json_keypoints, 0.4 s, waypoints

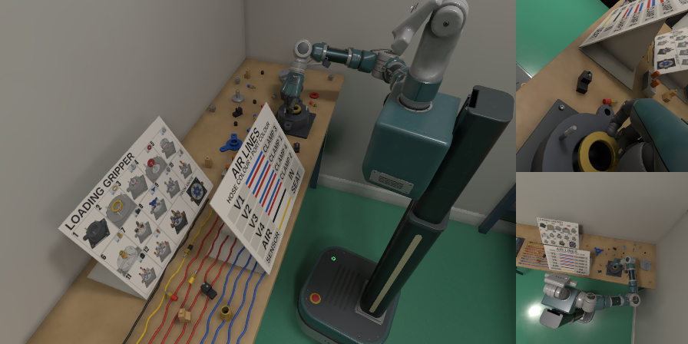R 464 -267 74, 0 0 -100, -15 99 0, 30, tips 16 16 108, 16 78 110, 7 45 63, -11 43 56, -22 42 50. Base. Camera 45 758 884, 34 -59 -73, -87 -49 0
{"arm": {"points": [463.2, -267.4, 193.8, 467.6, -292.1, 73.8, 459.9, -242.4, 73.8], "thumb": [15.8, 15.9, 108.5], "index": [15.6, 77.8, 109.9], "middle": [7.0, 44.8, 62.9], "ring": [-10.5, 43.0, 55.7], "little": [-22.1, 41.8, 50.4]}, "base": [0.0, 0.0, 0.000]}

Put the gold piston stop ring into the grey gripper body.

{"arm": {"points": [464.6, -268.5, 187.0, 466.9, -286.2, 67.0, 461.5, -251.3, 66.9], "thumb": [15.7, 25.8, 106.9], "index": [16.3, 68.9, 107.8], "middle": [7.0, 44.9, 62.8], "ring": [-10.7, 43.3, 55.6], "little": [-21.7, 41.8, 50.3]}}
